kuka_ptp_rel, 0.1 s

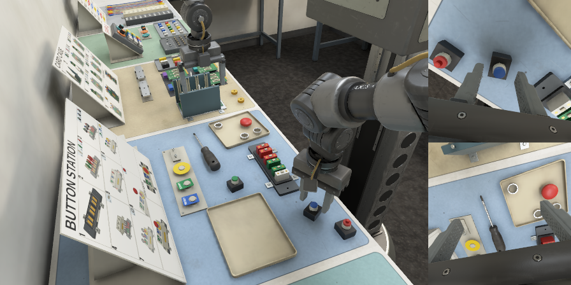R joints 106 24 -126 114 -58 2 -90, 467 -196 171, 0 0 -100, -100 7 0, 110. L joints 82 35 -122 122 -61 -24 16, 368 249 47, 0 0 -100, 40 -91 0, 46. Torso joints 866. Base. Camera 723 616 617, -25 -74 -62, -92 37 -8

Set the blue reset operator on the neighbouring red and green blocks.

L: PTP_REL {A1 -1.00, A2 -0.11, A3 -0.02, A4 -1.09, A5 0.65, A6 -0.45, A7 -1.02}
